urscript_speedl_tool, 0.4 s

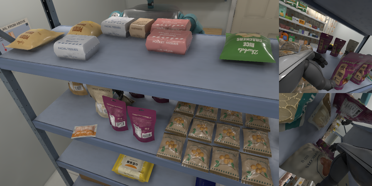R -218 591 741, -29 15 -94, 96 0 -30, 96, tips 15 -33 110, 21 126 111, 4 127 111. L 143 602 786, -82 47 32, 37 0 93, 56, tips 15 -11 124, 22 -82 125, 4 -82 125. Base. Camera 1814, -5 61 79, 100 8 0

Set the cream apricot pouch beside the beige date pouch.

speedl(in_tool([-0.001, 0.001, 0.042, 0.00, -0.01, 0.00]), a=5) # right
rq_move(0) # right
set_thumb([0.000, 0.030, 0.019]) # right
set_index([0.000, -0.043, 0.029]) # right
set_middle([0.000, -0.040, 0.028]) # right
speedl(in_tool([0.000, 0.000, 0.000, 0.00, 0.00, 0.00]), a=5) # left
rq_move(106) # left
set_thumb([0.000, 0.000, 0.000]) # left
set_index([0.000, 0.000, 0.000]) # left
set_middle([0.000, 0.000, 0.000]) # left
set_base([0.000, 0.000, 0.000])
